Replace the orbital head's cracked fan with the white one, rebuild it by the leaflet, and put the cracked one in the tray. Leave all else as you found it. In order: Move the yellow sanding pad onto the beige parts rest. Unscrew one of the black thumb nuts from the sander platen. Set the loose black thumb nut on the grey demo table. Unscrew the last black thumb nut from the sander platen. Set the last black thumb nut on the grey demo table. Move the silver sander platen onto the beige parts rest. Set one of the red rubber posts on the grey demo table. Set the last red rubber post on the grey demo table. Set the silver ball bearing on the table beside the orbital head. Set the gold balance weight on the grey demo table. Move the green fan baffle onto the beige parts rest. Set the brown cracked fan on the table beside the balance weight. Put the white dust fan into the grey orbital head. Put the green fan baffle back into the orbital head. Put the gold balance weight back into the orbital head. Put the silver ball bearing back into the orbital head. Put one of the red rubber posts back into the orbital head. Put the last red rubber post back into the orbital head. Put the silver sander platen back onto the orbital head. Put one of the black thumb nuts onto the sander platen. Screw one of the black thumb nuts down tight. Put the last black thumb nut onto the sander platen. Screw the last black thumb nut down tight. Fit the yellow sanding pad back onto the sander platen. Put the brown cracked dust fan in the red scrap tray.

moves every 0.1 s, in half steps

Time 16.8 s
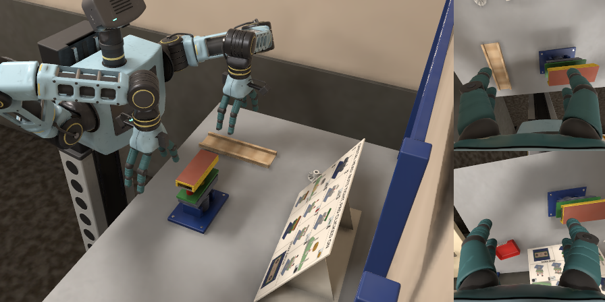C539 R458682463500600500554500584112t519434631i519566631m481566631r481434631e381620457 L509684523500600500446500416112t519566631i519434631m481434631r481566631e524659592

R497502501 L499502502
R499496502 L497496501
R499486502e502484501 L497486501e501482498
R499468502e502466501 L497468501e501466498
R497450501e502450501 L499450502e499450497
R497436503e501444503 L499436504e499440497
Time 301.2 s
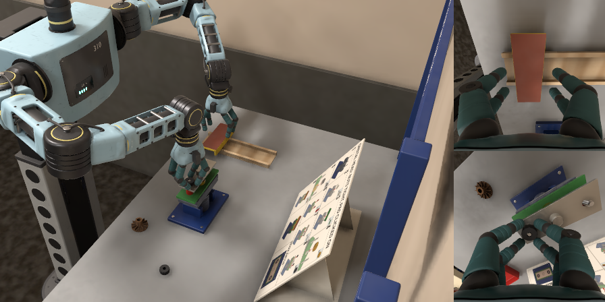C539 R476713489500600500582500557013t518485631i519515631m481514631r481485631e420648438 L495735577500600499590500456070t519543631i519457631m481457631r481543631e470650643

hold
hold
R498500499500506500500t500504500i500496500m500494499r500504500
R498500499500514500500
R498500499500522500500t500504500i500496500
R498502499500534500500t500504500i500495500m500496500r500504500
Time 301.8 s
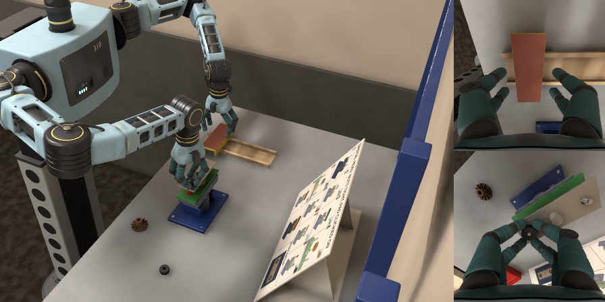C539 R477713489500600500585500553006t518489631i519511631m481509631r481488631e420648439 L495735577500600499590500456070t519543631i519457631m481457631r481543631e470650643

R496502499501566498500t500504500m500496500r500504500
R496502499501598498500t500504500i500495500
R496502499500622500500t500505500i500495500m500496500r500504500e502496501
R496502499500632500500t500499500m500501500r500504500
R498502499500636500500t500499500
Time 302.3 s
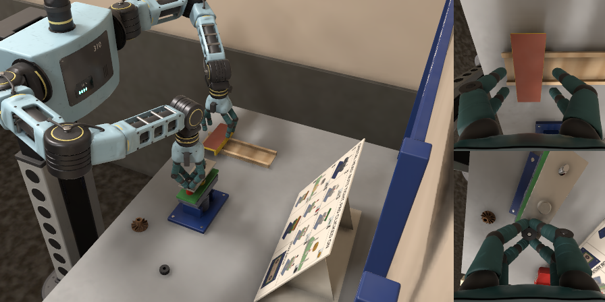C539 R476713489500600500600500491000t518492632i519507632m481508632r481492631e420648439 L495735577500600499590500456070t519543631i519457631m481457631r481543631e470650643

R498502499500636500500t500504498i500495497m500494497r500503498
R498502499500636500500t500509496i500490495m500486494r500508496
R498502499501638498500t500513494i500485491m500482491r500514492
R498500499501638498500m500483492e502496501
R496500501501638498500i500485492
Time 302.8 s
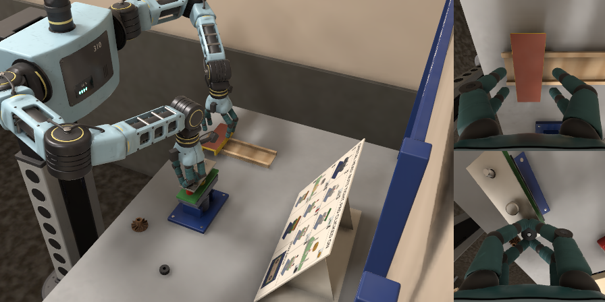C539 R477714489500600500550500413000t519493630i519505630m481506630r481494630e420649438 L495735577500600499590500456070t519543631i519457631m481457631r481543631e470650643

R497500501500638500500
R497500501500638500500
R497500501500638500500
R497500501500636500500
R497500501500636500500
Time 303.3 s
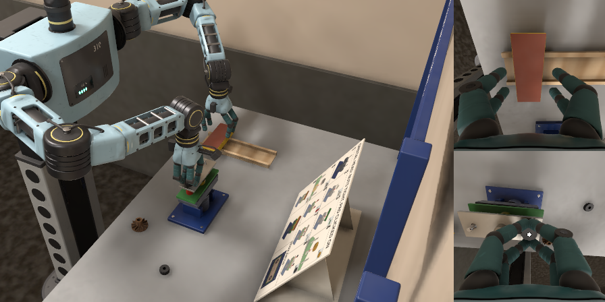C539 R476714489500600500458500409000t519493630i519505630m481506631r481494630e420649438 L495735577500600499590500456070t519543631i519457631m481457631r481543631e470650643

R497500501500636500500e502494501
R498500499500638500500
R498500499500638500500
R498500499500638500500
R498500499500638500500
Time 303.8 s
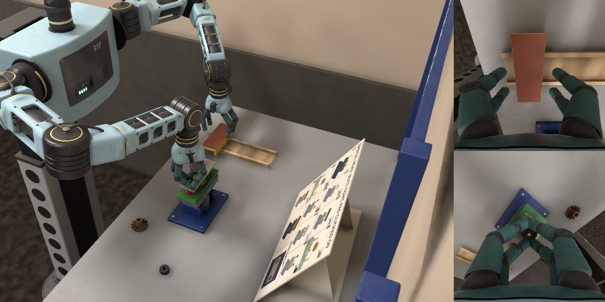C539 R476714489500600501402500482000t519493630i519505630m481506631r481494630e420648438 L495735577500600499590500456070t519543631i519457631m481457631r481543631e470650643

R498500499500638500500
R498500499500638500500
R498500499500638500500e502494501
R498500499500630500500
R498500499500594500500
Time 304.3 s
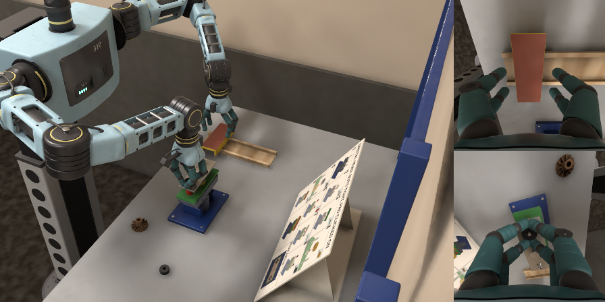C539 R477714489501600500429500570000t519493630i519504630m481506631r481495630e420648438 L495735577500600499590500456070t519543631i519457631m481457631r481543631e470650643

R497500501500554500500t500509496i500488494m500487493r500510495
Rt500508497i500490495m500488494r500509496
Rt500509496i500488494m500487493r500510495
Rt500510495i500487493m500485492r500512494
Rt500511495i500486493r500513493
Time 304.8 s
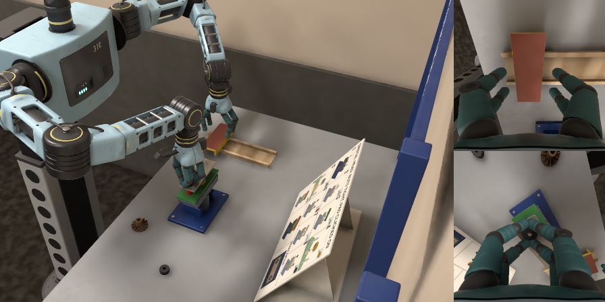C539 R477714489501600500447500585000t519493631i519504630m481506631r481494630e420648438 L495735577500600500590500456070t519543631i519457631m481457631r481543631e470650643

R497492501500496500500t500509496i500489494m500488494r500510495
R496476501500492500500t500498499i500501499m500500498r500499499
R493468502500468500500t500487500i500515501m500513500r500486501
R491472501500426500500t500483501i500519501m500518501r500482501
R489488501500388500500t500486501
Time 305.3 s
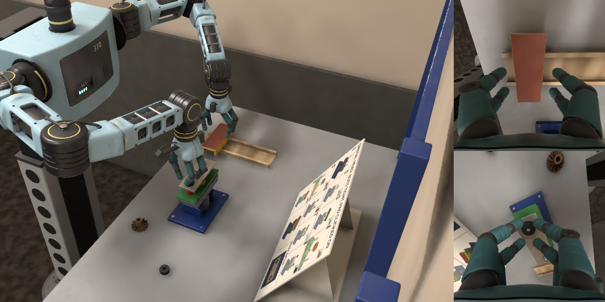C539 R476709489501600500429500570020t519481631i519517631m481517631r481482631e419647438 L495735578500600499590500456070t519543631i519457631m481457631r481543631e470650643

R489498501500364500500i500511500
R489500501500356500500
R487502500500352500500
R487502500500352500500
R487502500500352500500
